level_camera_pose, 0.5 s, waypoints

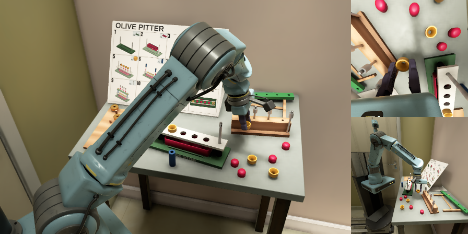R 191 650 779, 23 97 -11, -43 0 -90, 27. Base. Camera 736, -2 62 79, 100 3 0
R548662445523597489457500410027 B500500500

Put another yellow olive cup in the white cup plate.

R520656448523597489457500409024
